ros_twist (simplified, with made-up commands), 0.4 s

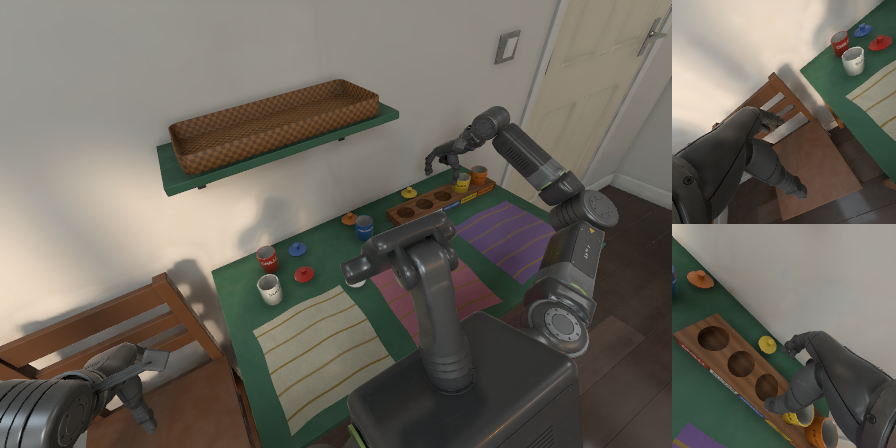R 625 -449 869, 0 0 -100, 98 20 0, 76, tips 15 1 125, 24 92 126, 6 93 125, -10 40 66, -22 39 59. L 384 411 924, 0 0 -100, -100 0 0, 96, tips 15 12 123, 21 -106 124, 4 -106 125, -13 -107 122, -28 -104 102. Base. Camera 46 190 1416, 69 -30 -66, -48 -87 -10

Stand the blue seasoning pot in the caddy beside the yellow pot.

right_twist: {linear: {x: 0.003, y: 0.220, z: -0.005}, angular: {x: -0.02, y: 0.00, z: 0.05}}
right_gripper: {position: 0.077}
right_thumb: {thumb_x: 0.000, thumb_y: -0.002, thumb_z: 0.000}
right_index: {index_x: 0.000, index_y: 0.000, index_z: 0.000}
right_middle: {middle_x: 0.000, middle_y: 0.000, middle_z: 0.000}
right_ring: {ring_x: 0.000, ring_y: 0.000, ring_z: 0.000}
right_little: {little_x: 0.000, little_y: 0.000, little_z: 0.000}
left_twist: {linear: {x: 0.000, y: 0.001, z: 0.000}, angular: {x: 0.00, y: 0.00, z: 0.00}}
left_gripper: {position: 0.096}
left_thumb: {thumb_x: 0.000, thumb_y: 0.000, thumb_z: 0.000}
left_index: {index_x: 0.000, index_y: 0.000, index_z: 0.000}
left_middle: {middle_x: 0.000, middle_y: 0.000, middle_z: 0.000}
left_ring: {ring_x: 0.000, ring_y: 0.000, ring_z: 0.000}
left_little: {little_x: 0.000, little_y: 0.000, little_z: 0.000}
cmd_vel: {linear: {x: 0.000, y: 0.000}, angular: {z: 0.000}}
